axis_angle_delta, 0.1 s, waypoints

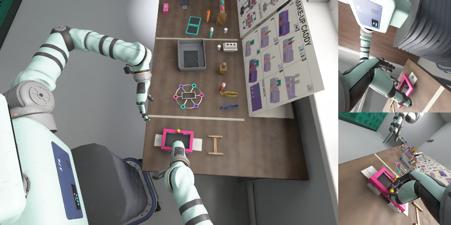R 427 15 42, 4 15 -99, 48 86 15, 0, tips 13 32 104, 21 48 107, 5 42 103. L 387 187 126, 16 -38 -91, 52 82 -25, 81, tips 12 8 104, 17 -87 105, 3 -87 105. Base. Camera 362 -134 850, 11 35 -93, 92 -39 -4

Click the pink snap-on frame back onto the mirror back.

right position: -0.1 -0.1 -0.2; rotation: 0.58 -0.61 0.54 0.1; gripper: 0.0; thumb: 0.0 0.4 -0.1; index: -0.3 -0.8 -0.3; middle: 0.1 0.2 0.1
left position: 0.0 -0.1 0.0; rotation: 0.83 0.56 -0.07 0.7; index: 0.0 0.0 0.0; middle: 0.0 0.0 0.0
base: 0.0 0.0 0.0
